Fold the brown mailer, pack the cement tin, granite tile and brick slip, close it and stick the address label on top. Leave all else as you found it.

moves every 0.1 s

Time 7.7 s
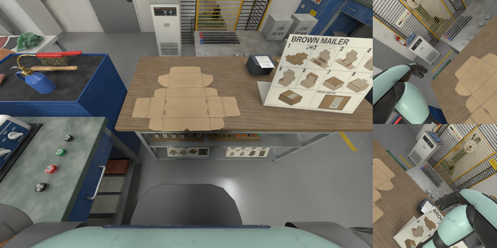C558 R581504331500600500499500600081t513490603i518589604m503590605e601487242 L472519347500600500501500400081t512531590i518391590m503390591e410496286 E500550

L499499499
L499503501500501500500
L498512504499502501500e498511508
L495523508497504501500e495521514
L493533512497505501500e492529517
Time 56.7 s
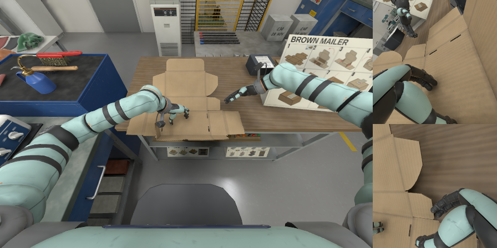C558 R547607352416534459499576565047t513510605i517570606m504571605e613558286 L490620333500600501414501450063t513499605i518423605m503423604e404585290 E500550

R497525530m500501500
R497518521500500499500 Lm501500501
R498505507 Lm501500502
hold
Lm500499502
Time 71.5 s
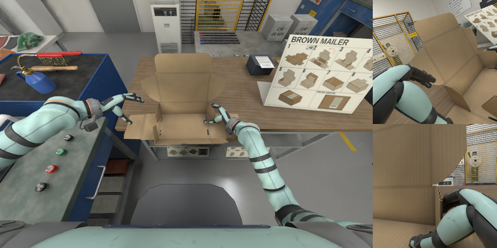C558 R522619340419553524507468594054t520505605i517573606m504571605e581621240 L449594325556582510462536415080t513507604i518414605m503415605e368572246 E500550

L486504496492496484500t500500501i500499500m500499500
L486504496493496484500t500504499i500497499m500495500
L486504496493496484500t500501500i501500500m500500499
L486505496493496484500t500504498i500496498m500495498
L486505496493497484500i500497499m500498500
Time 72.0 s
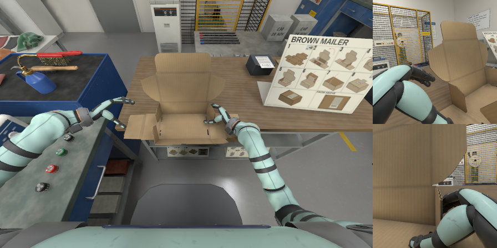C558 R522619340419553524507468594054t520505605i517573606m504571605e581621240 L441597323578563505480533408081t512512603i518411604m503410604e369579235 E500550

L486504496493497484500t500506497i500494497m500494498
L486504496492496484500
L486514489494497488500
L485529479
L484537472i500497498
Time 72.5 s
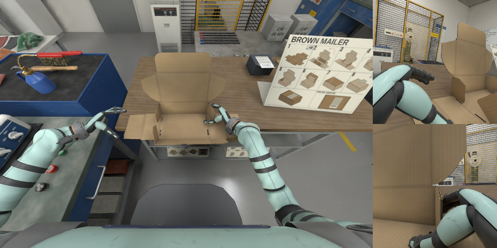C558 R522619340419553524507468594055t520505605i517573606m504571605e581621240 L432606316589546504490527404081t513516600i518409603m503406603e376591223 E500550

L483538470i500497498
L483536470i500497498
L484534472t500500499i500497498
L490533480i500497498
L498532491i500497498
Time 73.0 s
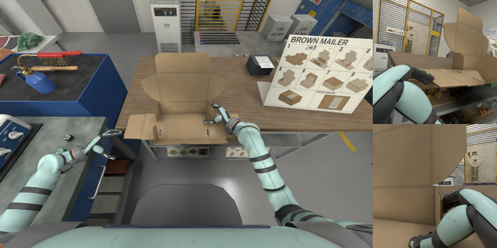C558 R522619340419553524507468594055t520505605i517573606m504571605e581621241 L424627303589546504490527404081t513516600i518409603m503406602e386599209 E500550

L510523499i500497498
L522510501500500500500i500497498
L523495503
L516482506498500501500t500500501
L510473507498499501500i500496498
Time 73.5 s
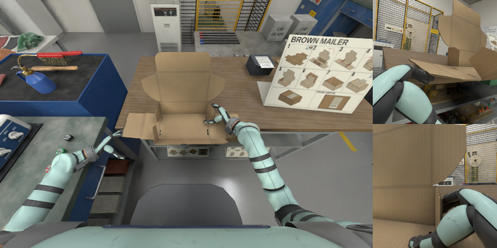C558 R522619340419553524507468594055t521504605i517573606m504571605e581621241 L433626306588547503490526404081t512516600i517410604m503406602e388602211 E500550

L508468508500497499500i501495497
L511466506503495498500i501494496
L516467504507493497500t500499500i501496496m500501501
L523472502510493496500t500501499i501491493m500498499
L529477501513495494500t500501499i501496494m500500501
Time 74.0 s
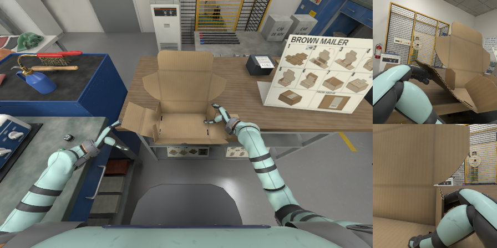C558 R522619340419553524508468594055t521504605i517573605m504571605e581621240 L442610309590541518502537407081t513515601i518404599m503405602e387601209 E500550

L531484501515496493500t500503498i501493494m500497498
L531490502516496492500
L530494502515496491500t499504498i501494497m500496497
L529498502515495491500t500503499
L526500502513493492500i501498500e554518496
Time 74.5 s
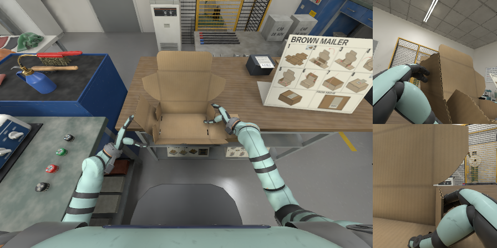C558 R522619340419553524507468594055t521504605i517573605m504571605e581621240 L458606311592518535518560422081t512520598i518397594m503401600e415617207 E500550

L523499501508491493500i500499500e542509494
L521499500505490493500t500497501i500497498m500501500e539505492
L520499500504489492500t500490504i500501501m500504502e540503492
L517496504500494497500t500484505i499505503m500506502e510502501
L513492510494503504500t501487504e461500517
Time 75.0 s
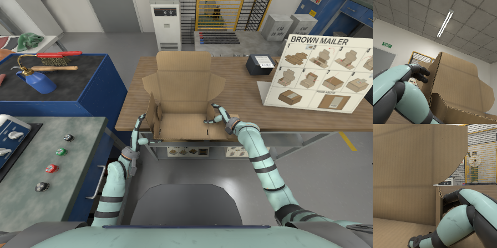C558 R522619340418552524508468594056t521504605i517573605m504571605e581621241 L468605314587508549534562429081t512512601i517399596m503403601e432620204 E500550

L509490513492509508500t501496501i500501500m501502500e431495532
L506490513494511509500t501502499i500497498e424486543
L506490511497511509500m500499500e433480547
L507490510499512509500e450479544
L507490509503512508500t501498501e473487536
